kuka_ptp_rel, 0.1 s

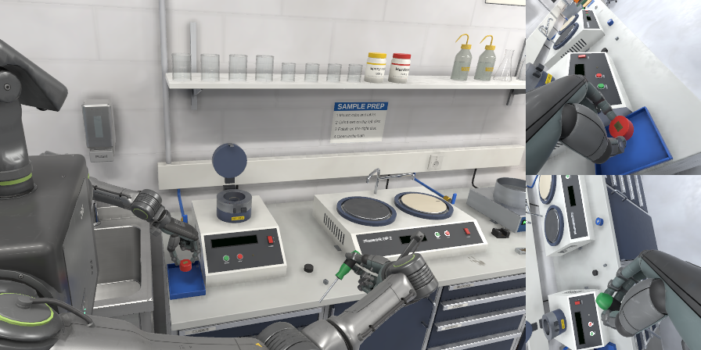R joints 63 0 47 58 -82 67, 776 134 305, -39 91 -15, 61 14 -78, 19, tips 18 36 148, 28 72 150, 7 73 149, -12 51 67, -26 50 60. L joints -28 67 136 30 -59 46, 360 501 118, -2 3 -100, -100 -9 2, 18, tips 17 -33 148, 18 -83 149, 8 -54 75, -12 -52 67, -26 -50 61. Torso joints 914. Camera 263 -644 902, 28 88 -38, 96 -28 5

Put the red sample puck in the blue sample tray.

R: GRIP(4.2)
L: PTP_REL {A1 -0.55, A2 -1.36, A3 -0.61, A4 -0.35, A5 1.45, A6 -2.01}
L: GRIP(2.7)
